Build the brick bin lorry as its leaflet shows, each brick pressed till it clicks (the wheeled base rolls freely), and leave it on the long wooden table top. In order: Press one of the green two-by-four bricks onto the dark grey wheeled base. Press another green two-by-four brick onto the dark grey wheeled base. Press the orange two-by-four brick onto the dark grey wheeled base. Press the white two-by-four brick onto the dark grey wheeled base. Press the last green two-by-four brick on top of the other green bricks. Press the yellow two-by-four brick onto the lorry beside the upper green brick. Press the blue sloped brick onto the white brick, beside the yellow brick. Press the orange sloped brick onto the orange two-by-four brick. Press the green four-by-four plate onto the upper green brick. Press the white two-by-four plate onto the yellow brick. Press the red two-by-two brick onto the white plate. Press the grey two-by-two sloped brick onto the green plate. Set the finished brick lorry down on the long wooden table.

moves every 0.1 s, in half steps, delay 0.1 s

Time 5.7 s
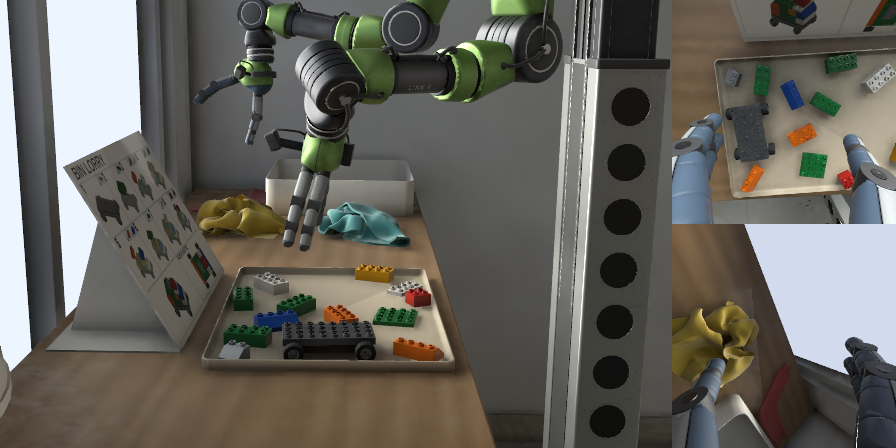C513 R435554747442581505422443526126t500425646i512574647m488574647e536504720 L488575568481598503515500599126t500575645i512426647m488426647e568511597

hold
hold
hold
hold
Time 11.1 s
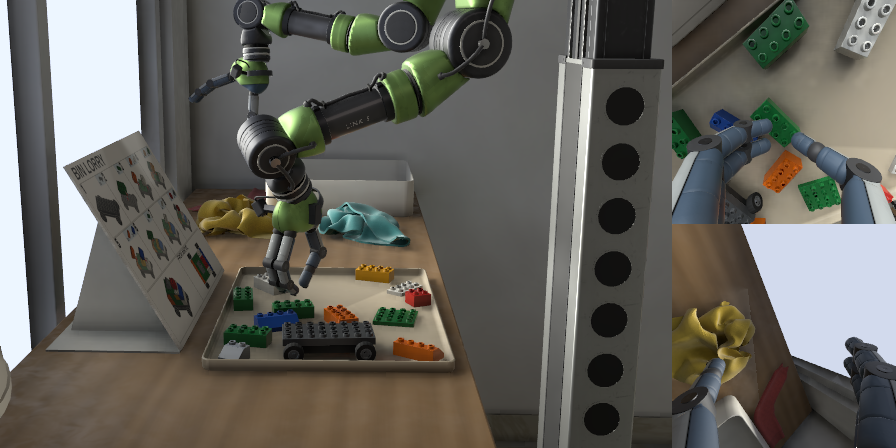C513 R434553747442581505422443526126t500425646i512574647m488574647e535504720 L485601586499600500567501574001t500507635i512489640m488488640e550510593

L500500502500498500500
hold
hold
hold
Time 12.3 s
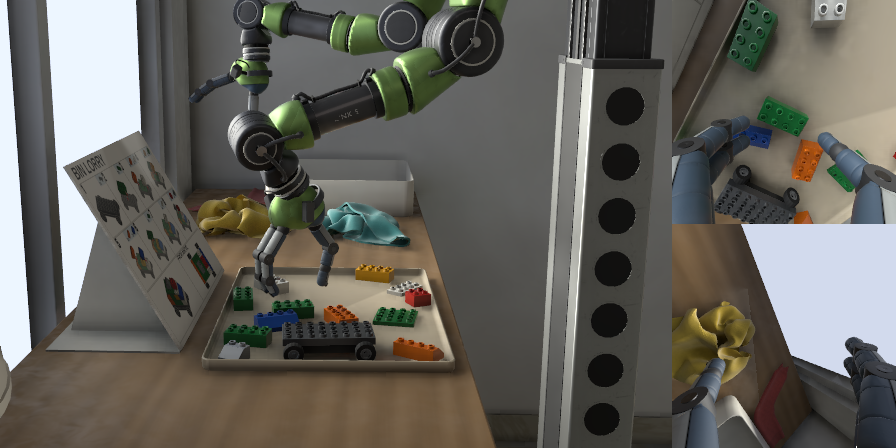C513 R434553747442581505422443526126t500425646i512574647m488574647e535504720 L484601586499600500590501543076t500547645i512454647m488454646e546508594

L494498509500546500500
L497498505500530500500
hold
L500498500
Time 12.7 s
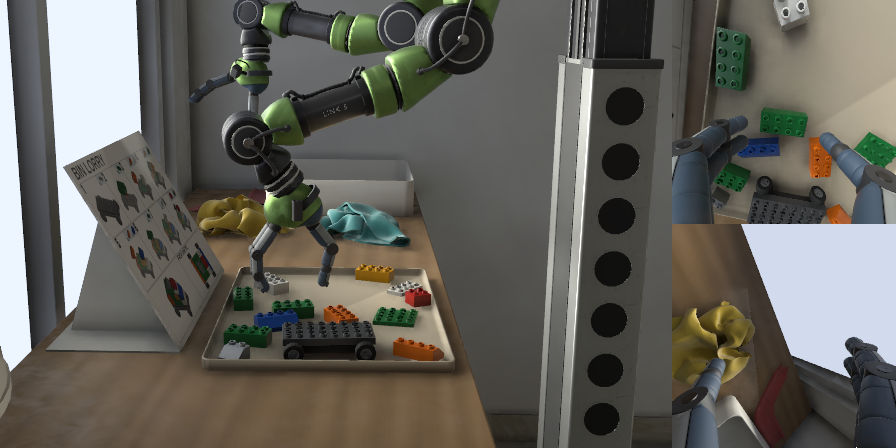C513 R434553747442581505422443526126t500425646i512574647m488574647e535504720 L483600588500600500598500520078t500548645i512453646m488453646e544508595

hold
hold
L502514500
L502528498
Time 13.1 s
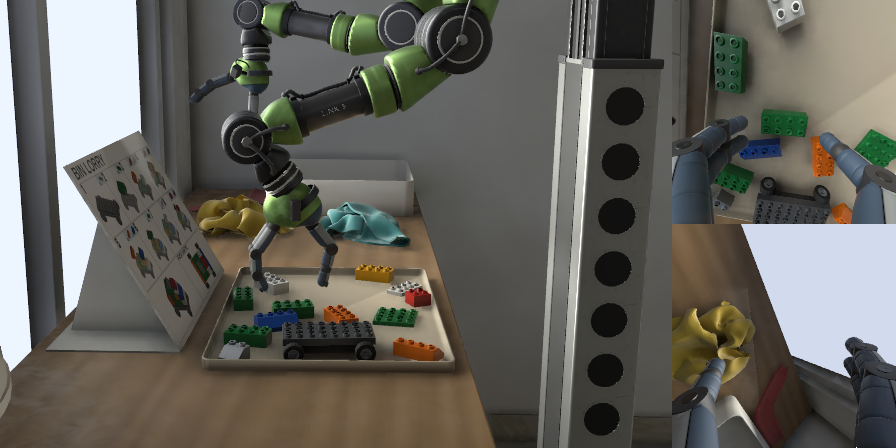C513 R434553747442581505422443526126t500425646i512574647m488574647e535504720 L483601588500600500598500519078t500548645i512453646m488453646e543508595

L502540498
L502542498
L502536500
L502528500
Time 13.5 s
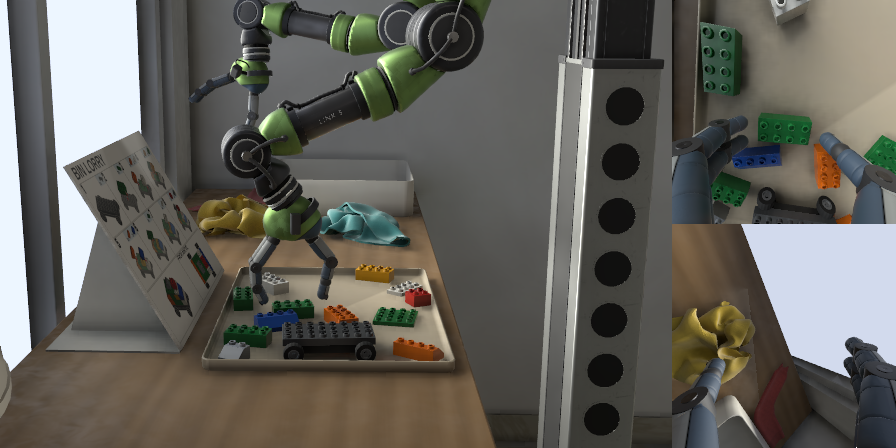C513 R434553747442581505422443526126t500425646i512574647m488574647e535504720 L483607588500600500598500519078t500548645i512453646m488453646e539507594

L502518500
hold
hold
hold
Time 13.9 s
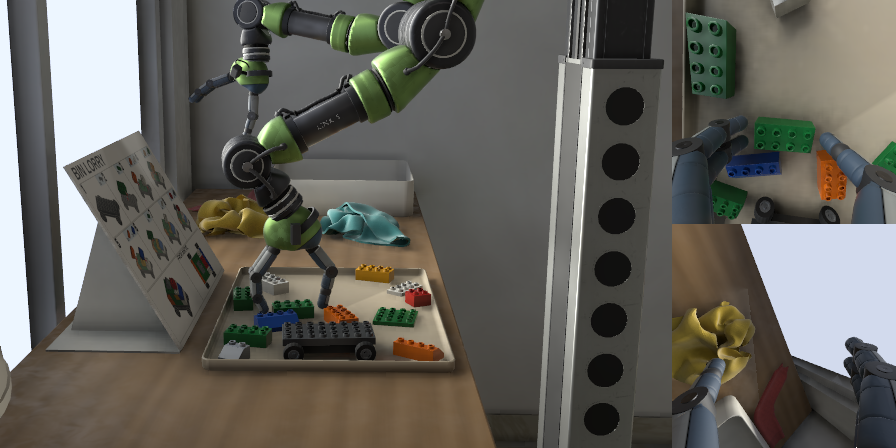C513 R434553747442581505422443526126t500425646i512574647m488574647e535504720 L483610588500600500598500519078t500548645i512453646m488453646e537506594

L502498500
hold
Lt500495500i500504500m500505500
Lt500487500i500512500m500512500
Li500512500m500512500
Lt500488500i500512500m500512500
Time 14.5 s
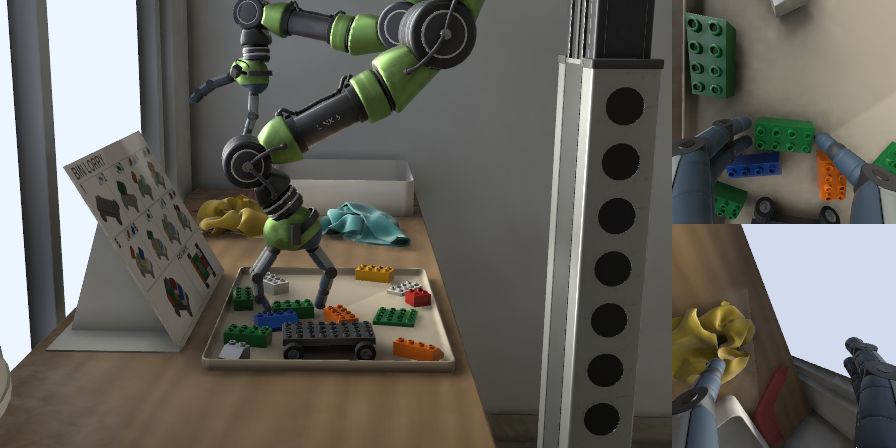C513 R434553747442581505422443526126t500425646i512574647m488574647e535504720 L483610588500600500598500519061t500539645i512461647m488461646e537506594

Lt500494500i500503500m500504500
Lt500481496i500513498m500514498
Lt500468490i500523495m500523495
Lt500465488i500526493m500527493
Lt500465488i500529492m500530492
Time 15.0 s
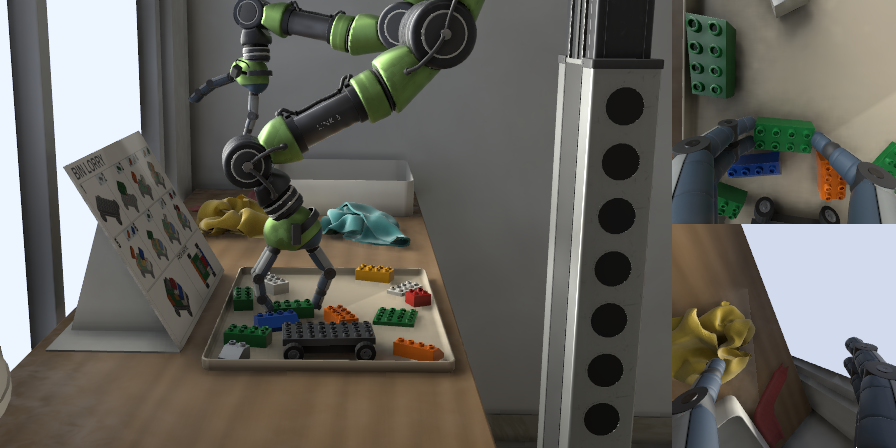C513 R434553747442581505422443526126t500425646i512574647m488574647e535504720 L483610588500600500598500519057t500536645i512462647m488462647e538506594

L502496500
L502492500
L504478497
L504462491500502500500
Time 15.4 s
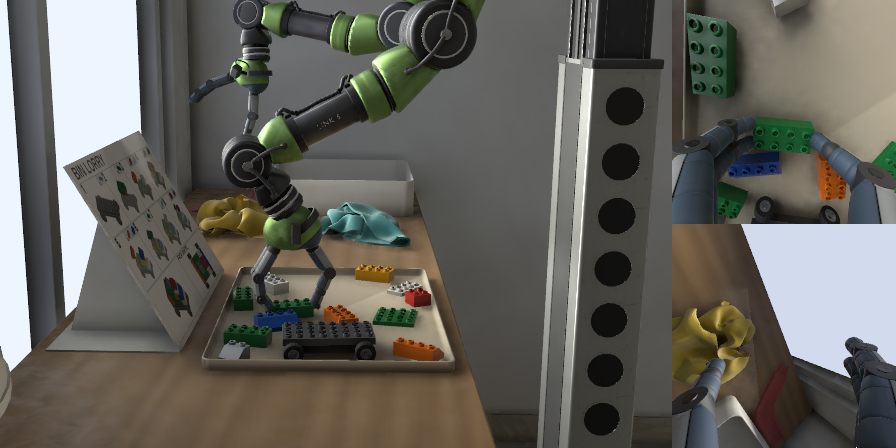C513 R434553747442581505422443526126t500425646i512574647m488574647e535504720 L483609588500600500598500519057t500536645i512462647m488462647e538506594

L510452478
L517452460500504500500
L529462434500506500500
L539472410500508500500
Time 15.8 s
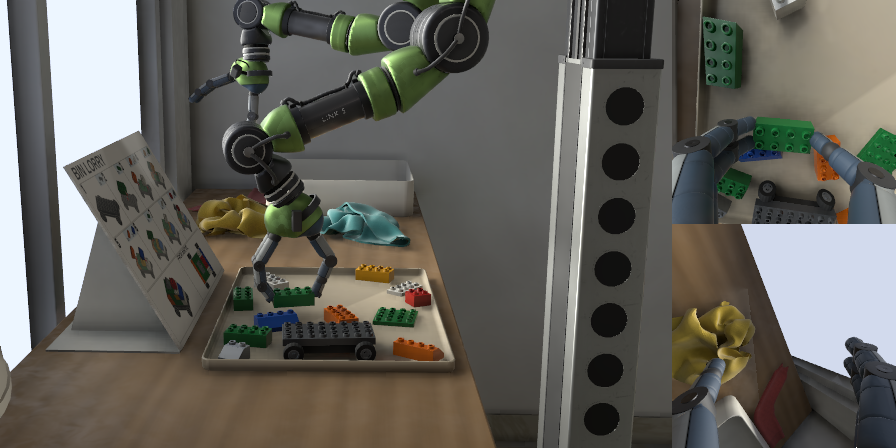C513 R434553747442581505422443526126t500425646i512574647m488574647e535504720 L484602584499600500598500517057t500536645i512462647m488462647e544508593

L546482392500510500500
L549486386498510502500
L549490386498510502500
L548492392498510502500
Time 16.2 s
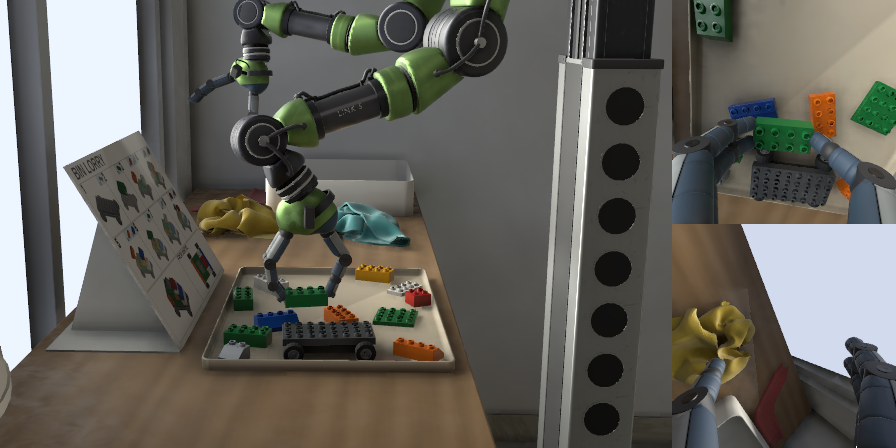C513 R434553747442581505422443526126t500425646i512574647m488574647e535504720 L491599568499600501599501512057t500536645i512462647m488462647e550509591

L541492409498510500500
L530494430
L519496456
hold
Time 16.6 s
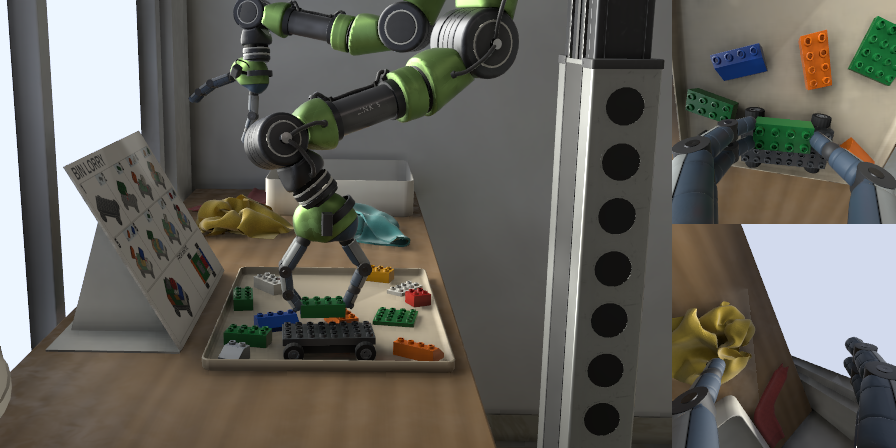C513 R434553747442581505422443526126t500425646i512574647m488574647e535504720 L496598554498600501600502508057t500536645i512462647m488462647e551509589

L504498491
hold
hold
hold
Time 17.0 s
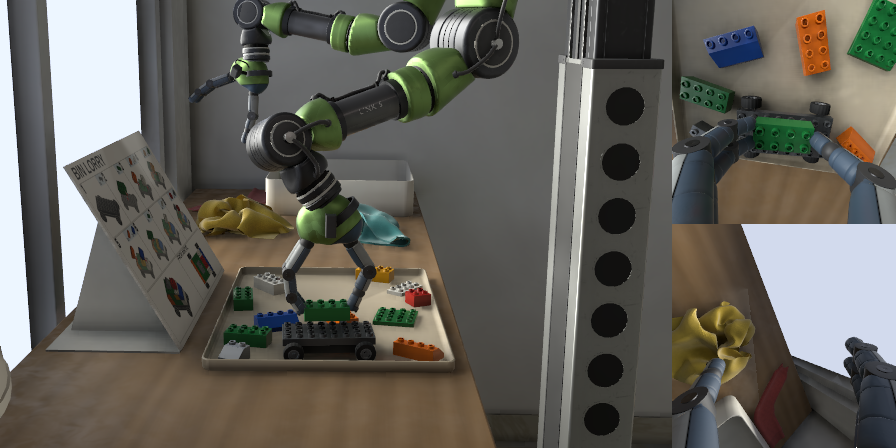C513 R434553747442581505422443526126t500425646i512574647m488574647e535504720 L497598552498600500600502507057t500536645i512462647m488462647e551509588

L504504501
L505510503
L505512503
L502512502
L502508500
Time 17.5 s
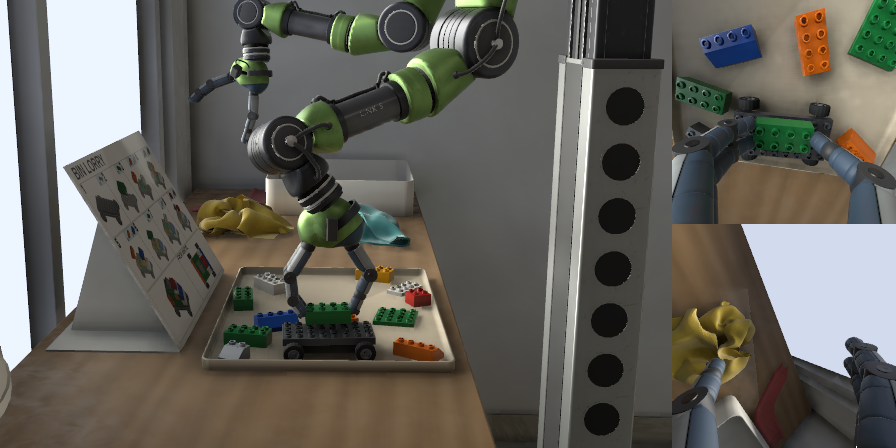C513 R434553747442581505422443526126t500425646i512574647m488574647e535504720 L497600552498600500600502507057t500536645i512462647m488462647e551509588

L502508500
L502506500
L500506500
hold
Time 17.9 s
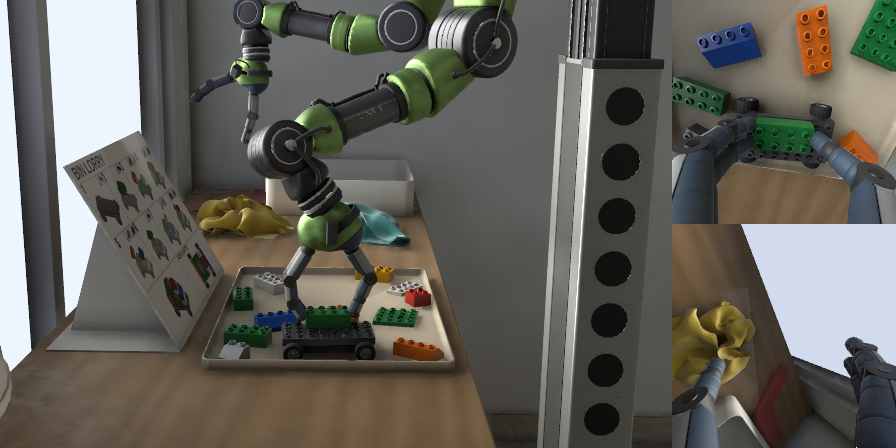C513 R434553747442581505422443526126t500425646i512574647m488574647e535504720 L497601552498600500600502507057t500536645i512462646m488462647e550509588

hold
hold
hold
hold
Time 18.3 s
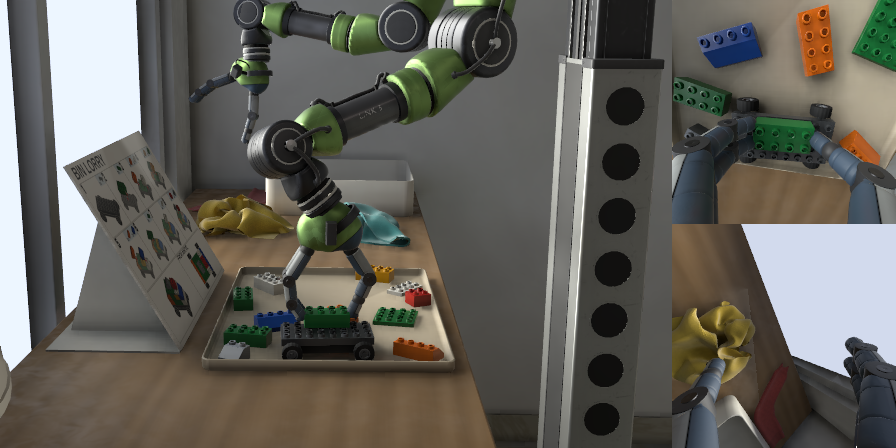C513 R434553747442581505422443526126t500425646i512574647m488574647e535504720 L497601552498600500600502507057t500536645i512462646m488462646e550509588

hold
hold
L504498501
L504492501
hold
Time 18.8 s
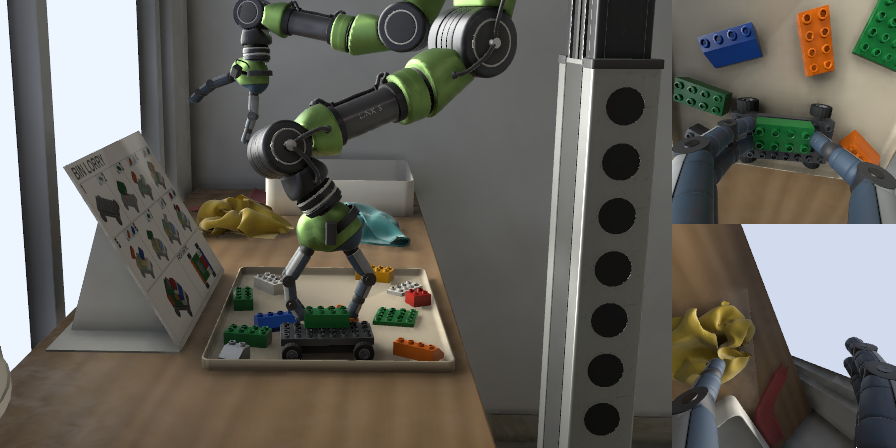C513 R434553747442581505422443526126t500425646i512574647m488574647e535504720 L497601552498600500600502507057t500536645i512462646m488462647e550509588

L502492500
hold
L500498500
L500502500
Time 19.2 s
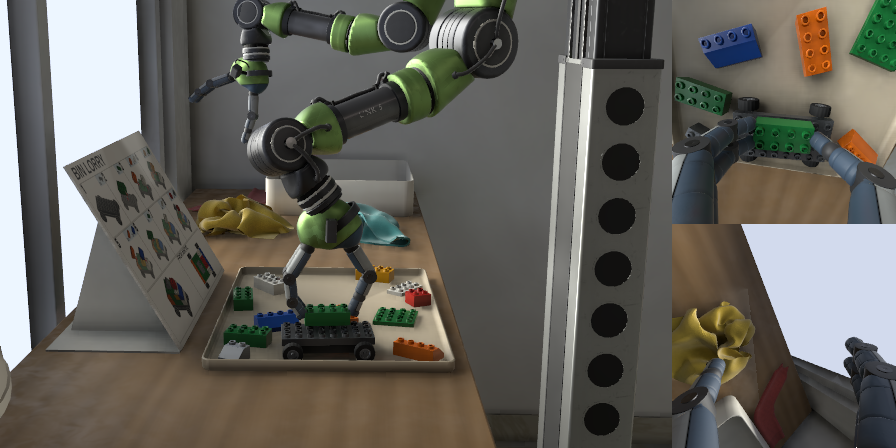C513 R434553747442581505422443526126t500425646i512574647m488574647e535504720 L497600552498600500600502507057t500536645i512462646m488462647e550509588

L500506500
L502508500
L502508500
L502506500
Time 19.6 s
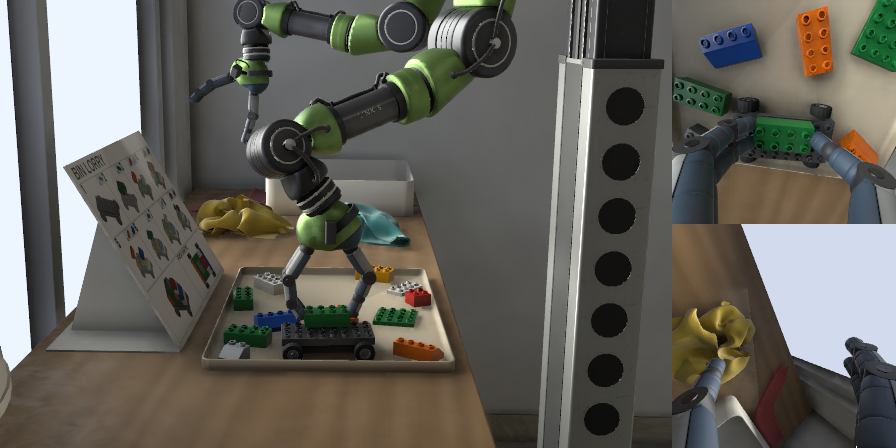C513 R434553747442581505422443526126t500425646i512574647m488574647e535504720 L497601552498600500600502507057t500536645i512462646m488462647e550509588

L502506500
hold
hold
hold
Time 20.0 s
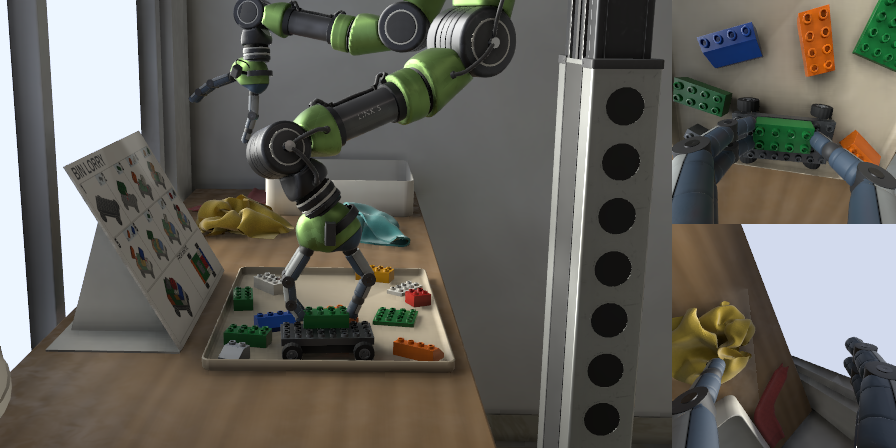C513 R435553747442581505422443526126t500425646i512574647m488574647e535504720 L497601552498600500600502507057t500536645i512462646m488462647e549509588

hold
hold
hold
hold
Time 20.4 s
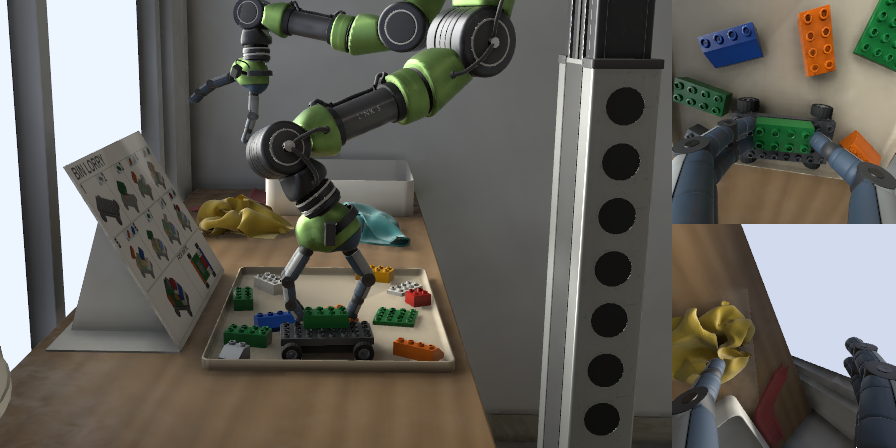C513 R434553747442581505422443526126t500425646i512574647m488574647e535504720 L497601552498600500600502507057t500536645i512462646m488462647e549509588

L504514501
L504522501
L504528501
L506534501
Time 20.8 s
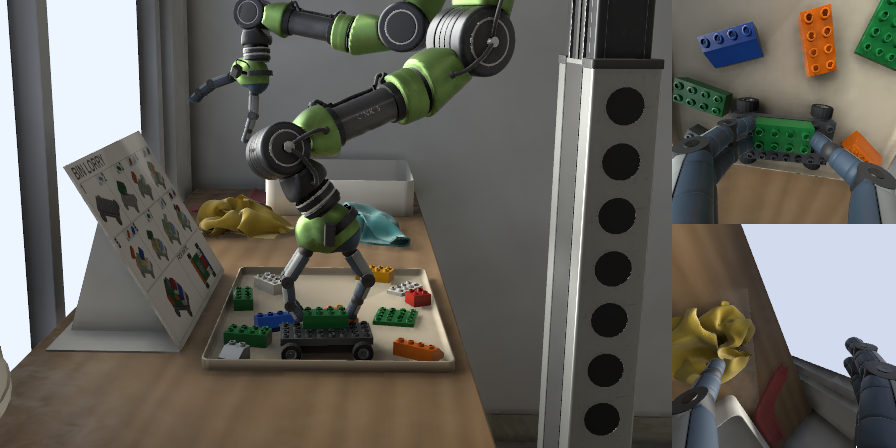C513 R435553747442581505422443526126t500425646i512574647m488574647e535504720 L497602552498600500600502507057t500536644i512462646m488462646e549509587

hold
L506526501
L506514501
L506502501
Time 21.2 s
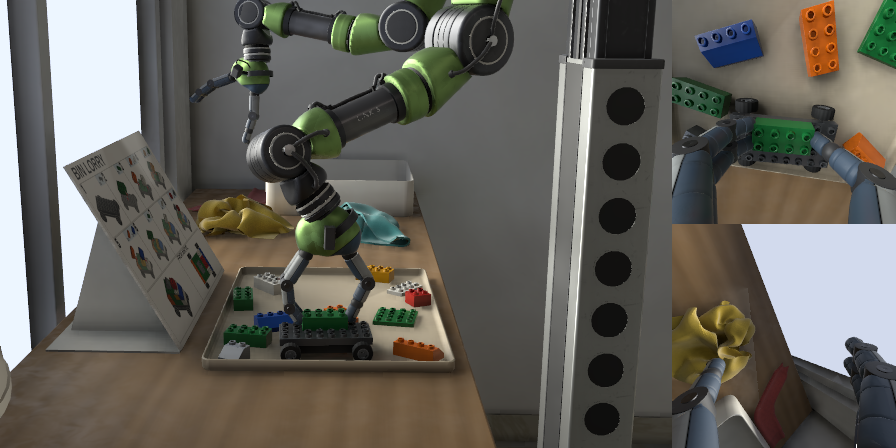C513 R435553748442581505423443526126t500425646i512574647m488574647e535504721 L496602552497600499600503507057t500536644i512462646m488462646e548508587

L506498501
hold
hold
hold
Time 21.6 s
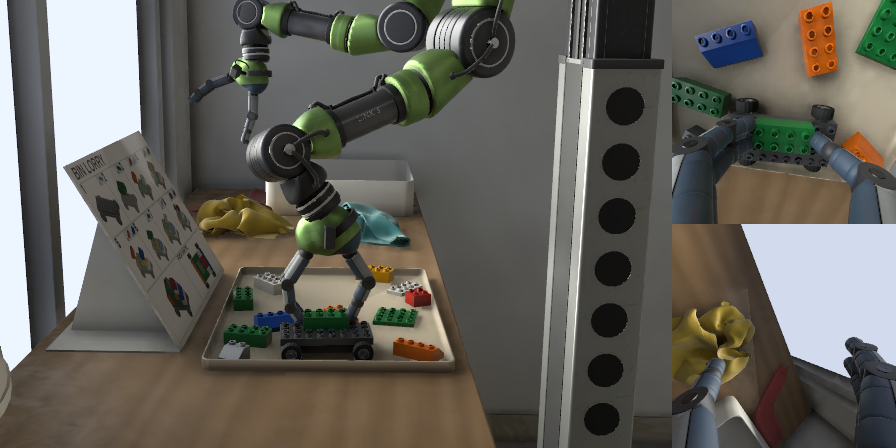C513 R434553747442581505422443526126t500425646i512574647m488574647e535504720 L497602552498600500600502507057t500536644i512462646m488462646e549509588

hold
hold
hold
L502500500t500469491i500526495m500527495
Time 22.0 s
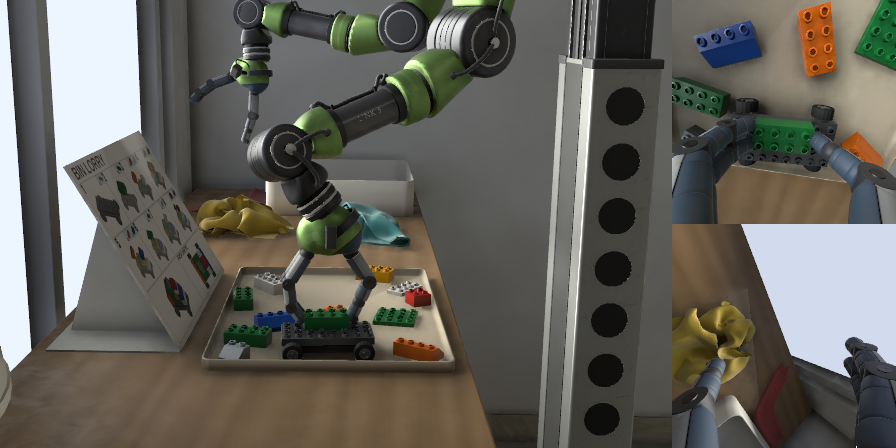C513 R434553747442581505422443526126t500425646i512574647m488574647e535504720 L497602552498600500600502507057t500536644i512462646m488462646e549509588

L502498500t500485498i500512499m500512499
L502496500t500501500i500500501m500500501
L502492502500498500500t500502500i500499500m500499500
L499476506498494502500t500502500i500497500m500497500
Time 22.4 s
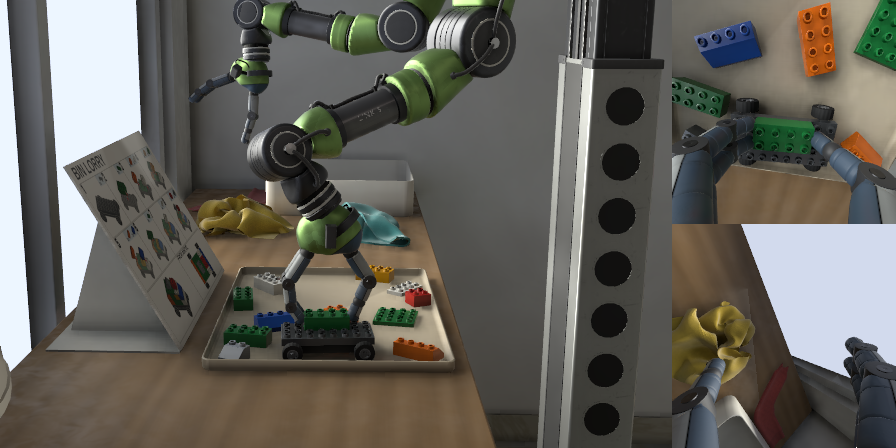C513 R434553747442581505422443526126t500425646i512574647m488574647e535504720 L497602552498600500600502508061t500539644i512460646m488461647e550509588

L492462514499486504500t500503500i500496500m500496500
L481458530497472507500t500509501i500492500m500492500
L468466548499456508500i500494500m500494500
L453480569501436506500
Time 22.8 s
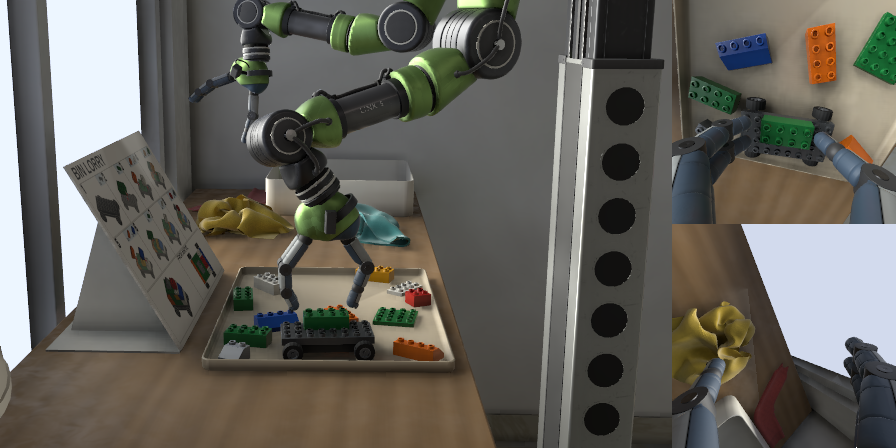C513 R434553747442581505422443526126t500425646i512574647m488574647e535504720 L494596556495600498598505520075t500546645i512454646m488454647e552510590

L440490586505420503500i500499500
L430496598508408499500
L427498604509402494500
L426498607509400494500
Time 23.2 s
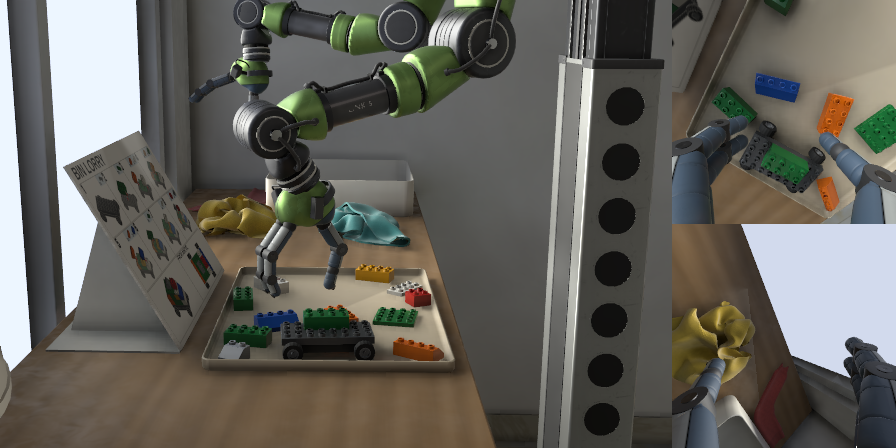C513 R434553747442581505422443526126t500425646i512574647m488574647e535504720 L484595570495600498579505561078t500548645i512453646m488453647e548509590

L426498609509398494500
L426498609508398497500
L424498609506398497500
L428502606504400499500
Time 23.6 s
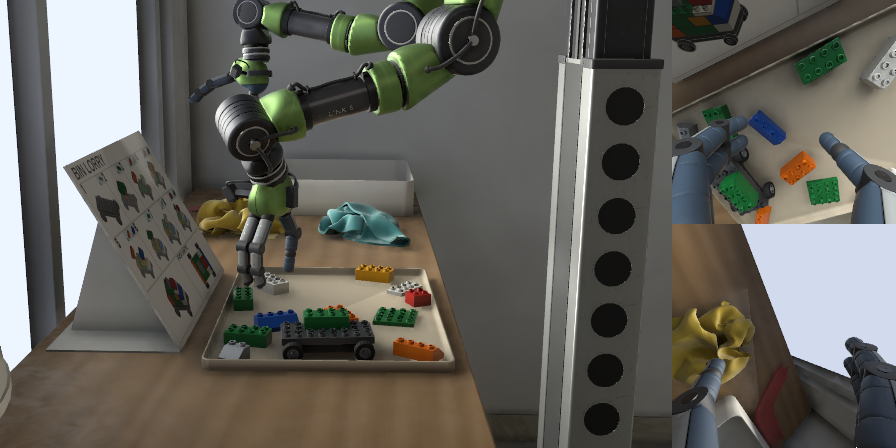C513 R434553747442581505422443526126t500425646i512574647m488574647e535504720 L472595586499600499536501593078t500548645i512453646m488453647e544508591

L432510599504406499500
L449524578502428502500
L464534551502452502500
L482530526502474502500
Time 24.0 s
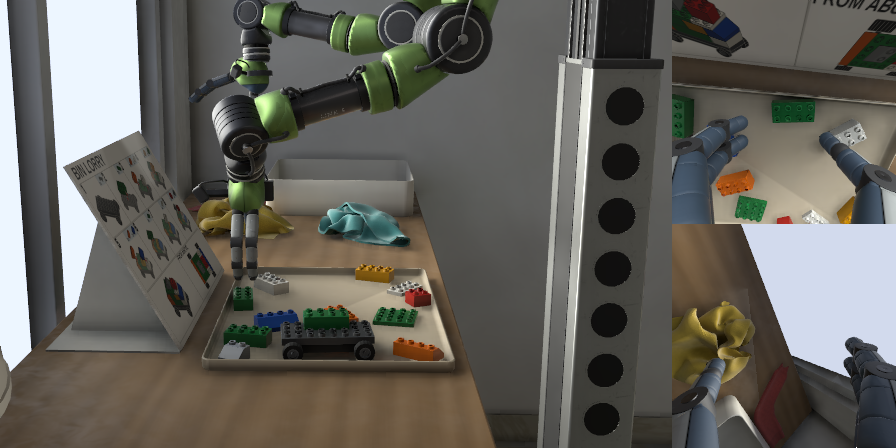C513 R434553747442581505422443526126t500425646i512574647m488574647e535504720 L463598600501600499494501600078t500548645i512453646m488453647e542508594

hold
hold
hold
L502500500
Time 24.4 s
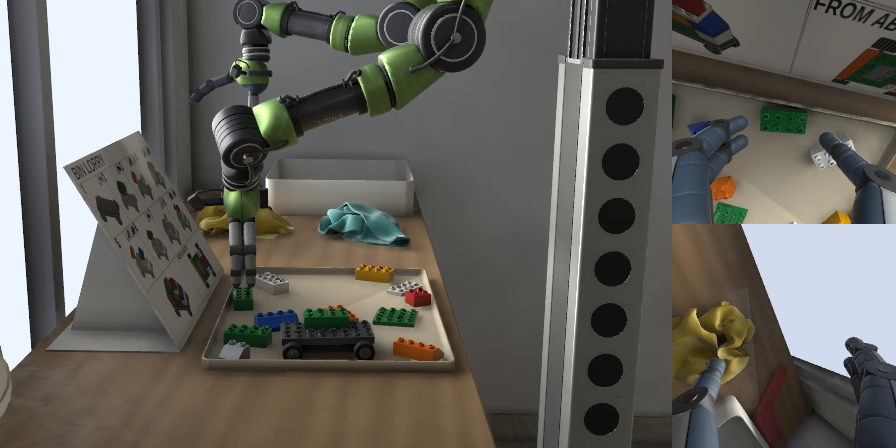C513 R434553747442581505422443526126t500425646i512574647m488574647e535504720 L462600601501600500489500599078t500548645i512453646m488453647e541507594

hold
L502502500
L500514500
L498528500
L498538500
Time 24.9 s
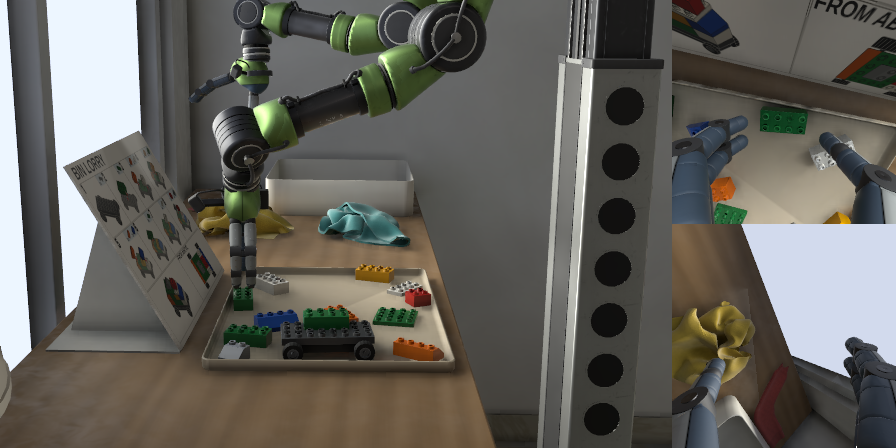C513 R434553747442581505422443526126t500425646i512574647m488574647e535504720 L462602601500600500489500599078t500548645i512453646m488453647e540507594

L498540498
L502536498
L502528498
L504518499
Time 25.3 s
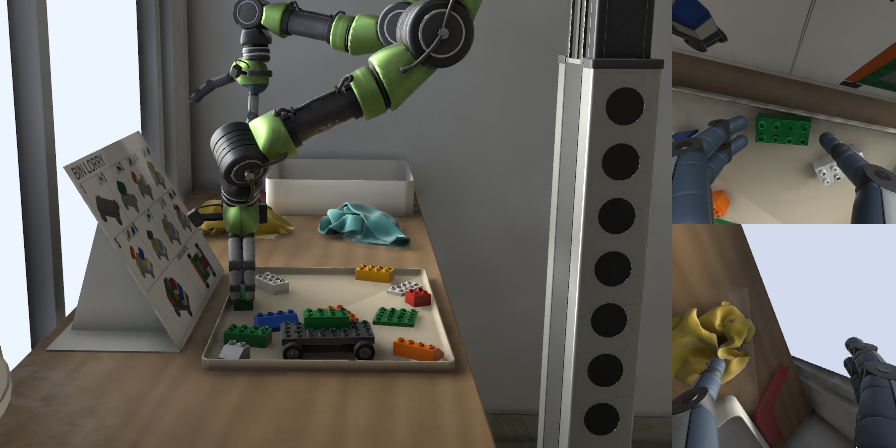C513 R434553747442581505422443526126t500425646i512574647m488574647e535504720 L461608601500600500489500599078t500548645i512453646m488453647e535505593

hold
hold
hold
hold
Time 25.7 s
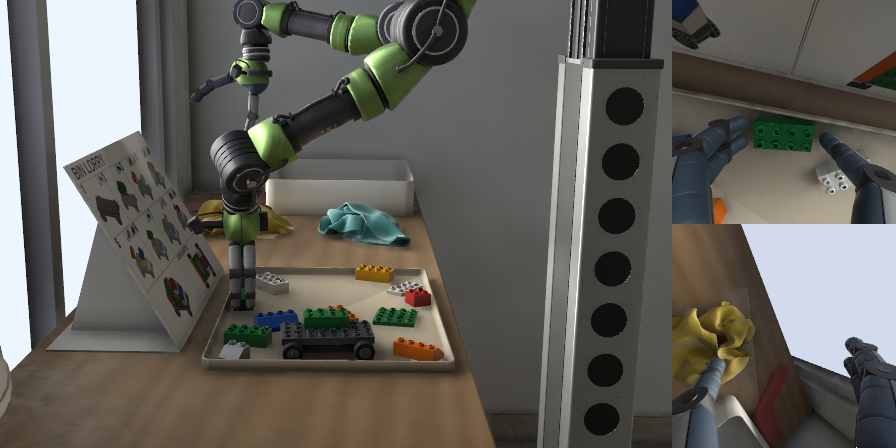C513 R434553747442581505422443526126t500425646i512574647m488574647e535504720 L462610601500600500489500599078t500548645i512453646m488453647e534505593

Lt500492500i500509500m500508500
Lt500488500i500512500m500512500
Lt500488500i500512500m500512500
Lt500489500i500511500m500511500
Lt500488498i500508499m500508499
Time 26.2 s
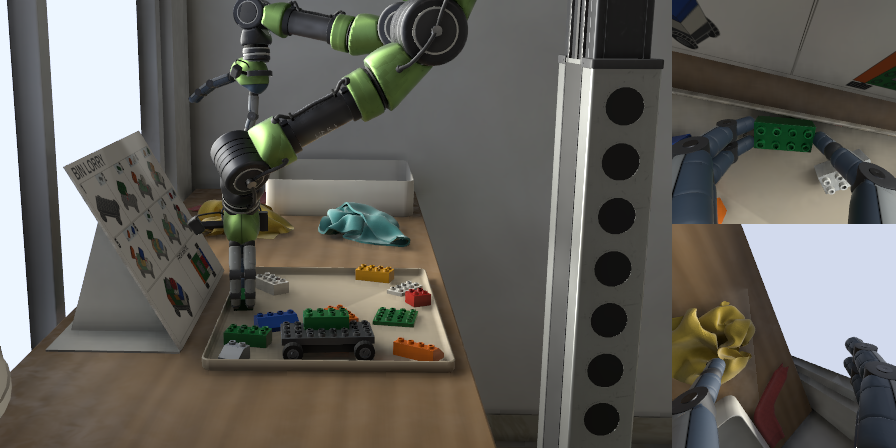C513 R434553747442581505422443526126t500425646i512574647m488574647e535504720 L462610601500600500489500599060t500539646i512462647m488462647e534505593

L502498500t500475493i500518496m500517496
Lt500465487i500526493m500526493
Lt500467488i500527493
Lt500466488i500531492m500530492
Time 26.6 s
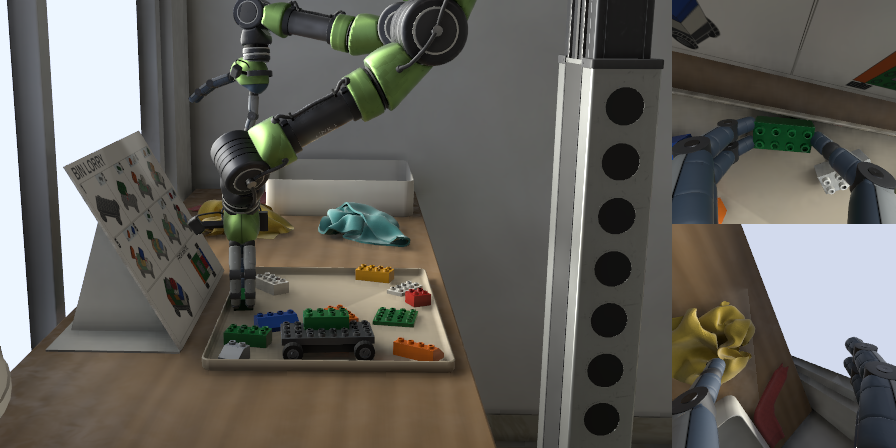C513 R434553747442581505422443526126t500425646i512574647m488574647e535504720 L462610601500600500489500599057t500536644i512462646m488462647e534505593

L502496500t500467489
L503484495498496502500
L506466491498492500500
L518452474500480500500
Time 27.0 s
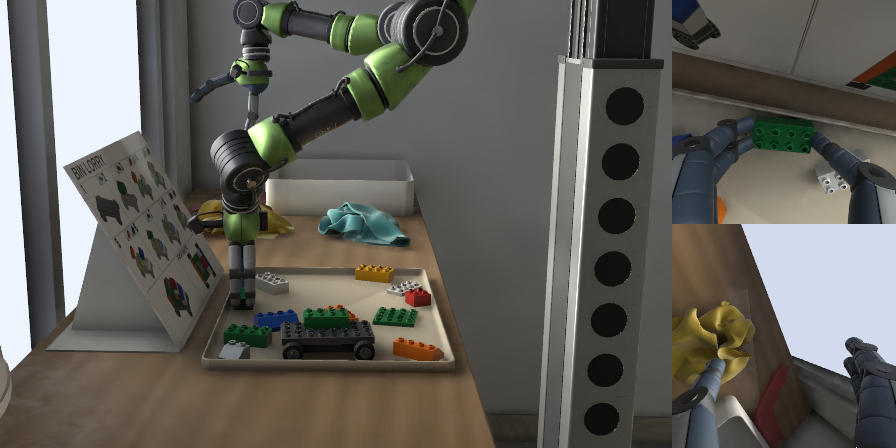C513 R434553747442581505422443526126t500425646i512574647m488574647e535504720 L462609601500600500488500599057t500536644i512462646m488462647e537506593

L531450456500466500500
L546456429500448500500
L560462406500430500500
L571464388500416500500
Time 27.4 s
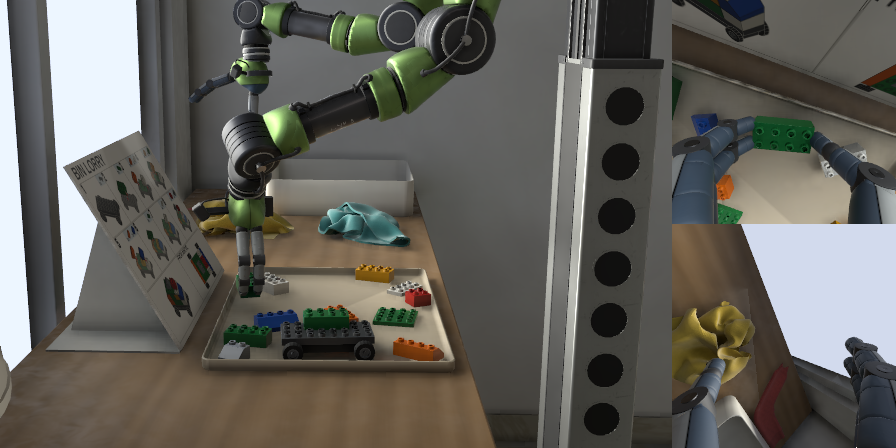C513 R434553747442581505422443526126t500425646i512574647m488574647e535504720 L466601594500600500469500595057t500536644i512462646m488462647e550510594

L576466379500408500500
L579466376500406498500
L579466374498406498500
L579466374498406498500
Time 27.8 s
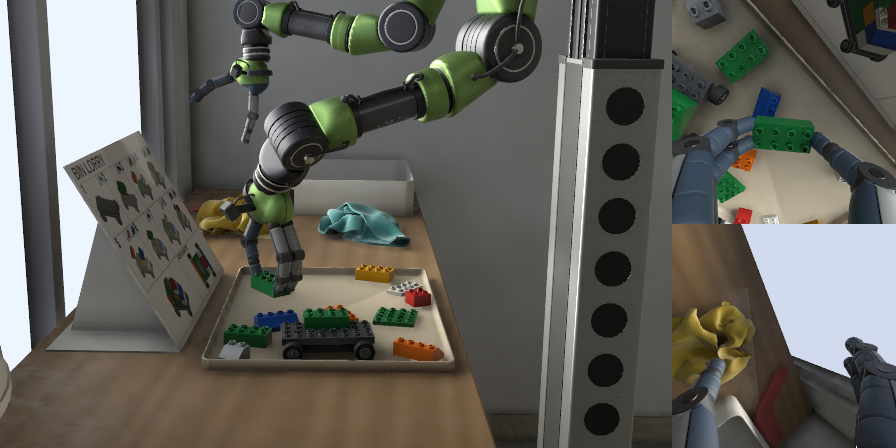C513 R434553747442581505422443526126t500425646i512574647m488574647e535504720 L478596575500600501428500570057t500536644i512462646m488462647e565511597

L579466374498404498500
L577470374498406498500
L577476376498406498500
L567494395498420498500
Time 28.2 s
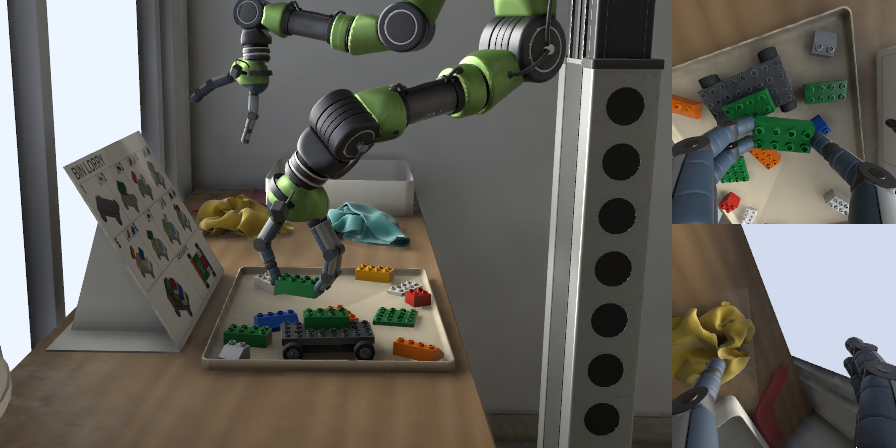C513 R434553747442581505422443526126t500425646i512574647m488574647e535504721 L489591555501600501403500526057t500536644i512462646m488462647e572511601

L547520424498442498500
L529532456498466498500
L514528477
hold
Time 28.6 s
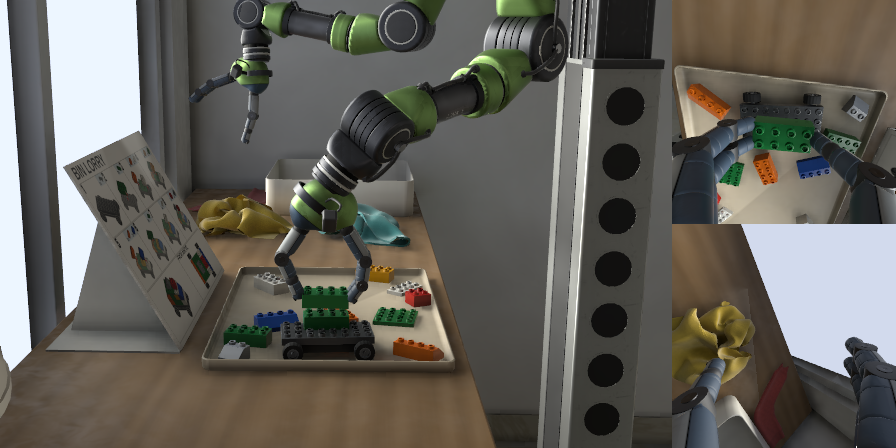C513 R434553747442581505422443526126t500425646i512574647m488574647e535504721 L497593544501600501400501494057t500536644i512462646m488462647e572511602

hold
L502500500
L502498502498500500500
hold
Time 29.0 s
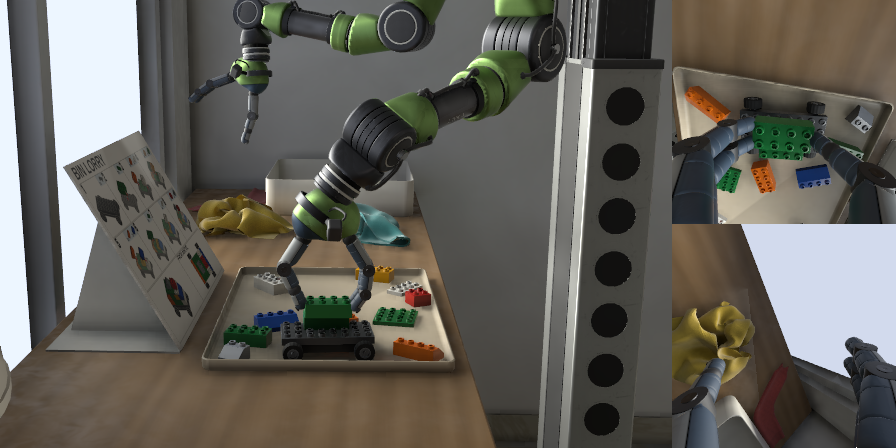C513 R434553747442581505422443526126t500425646i512574647m488574647e535504720 L497595543501600501400501493057t500536644i512462646m488462647e572511602

hold
hold
L500510502500498500500
L501518504500496500500
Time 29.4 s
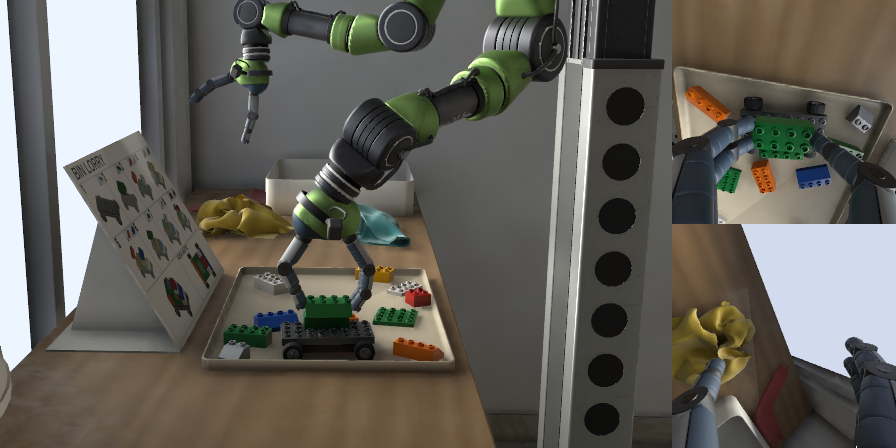C513 R434553747442581505422443526126t500425646i512574647m488574647e535504720 L497594543501600500400501493057t500536644i512462646m488462647e572511602

L501528506
L501530506
L501526506500498500500
L500520502
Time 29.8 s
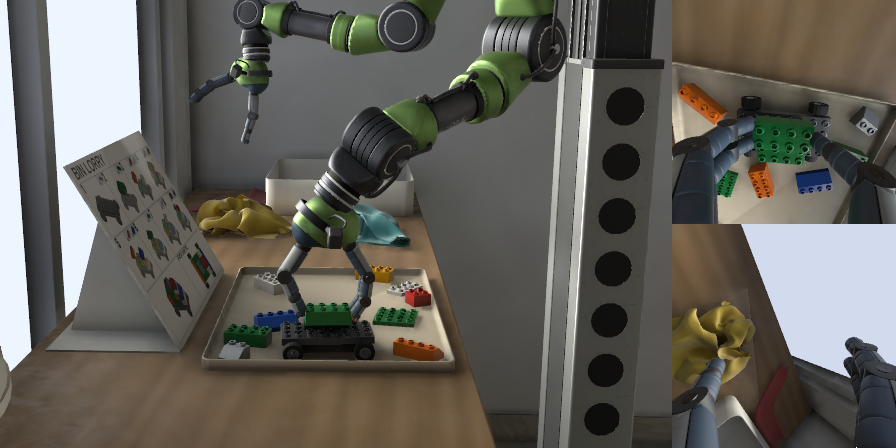C513 R434553747442581505422443526126t500425646i512574647m488574647e535504720 L497599544501600500400501491057t500536644i512462646m488462647e572511601

L500514502
L502510500
L502508500
L502506500
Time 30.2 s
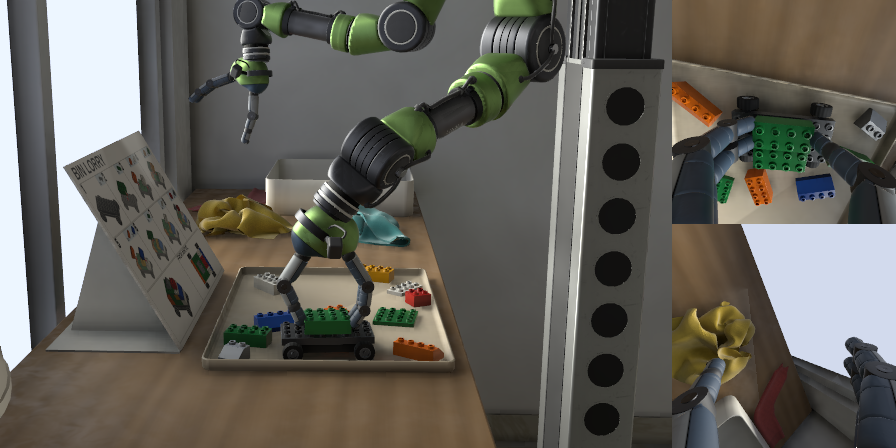C513 R434553747442581505422443526126t500425646i512574647m488574647e535504720 L497601544502600500400502491057t500536644i512462646m488462646e571511601

hold
hold
hold
L502512500
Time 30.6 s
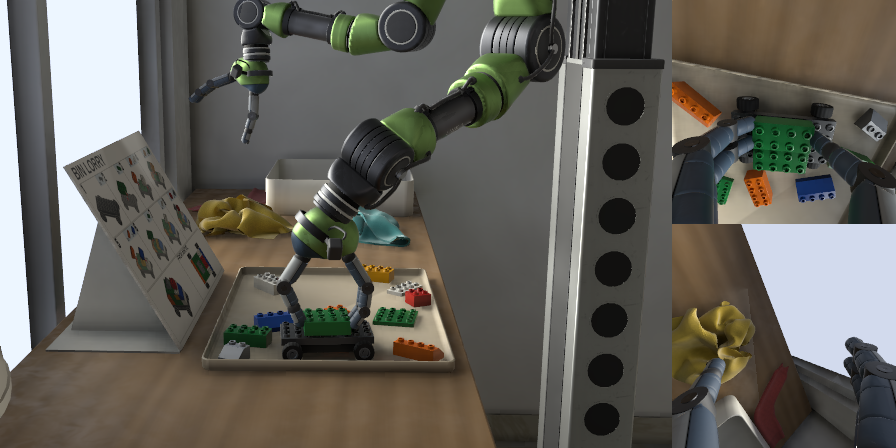C513 R434553747442581505422443526126t500425646i512574647m488574647e535504721 L497601544501600500400501491057t500536644i512462646m488462646e571511600

L502520500t500467490
L504526499
L506532501
L506530501
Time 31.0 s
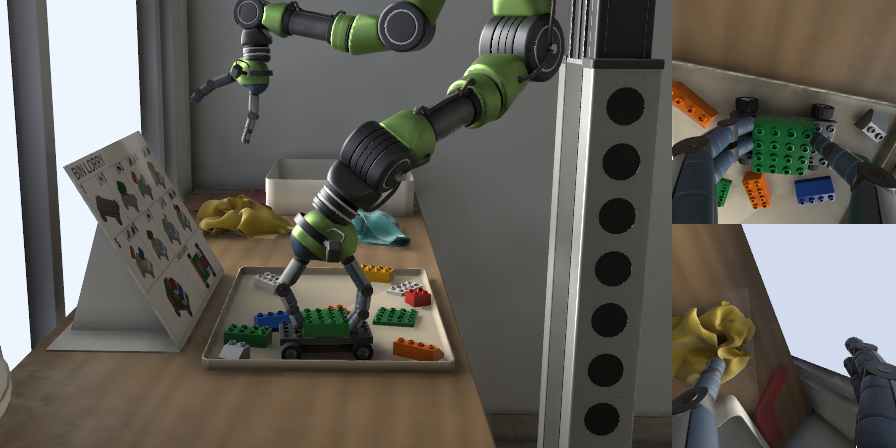C513 R435553747442581505422443526126t500425646i512574647m488574647e535504721 L496602544501600500400501490057t500536644i512462646m488462646e570511600

L506526501t500466489i500529494m500529494
L506512501
L508502501
L506500501
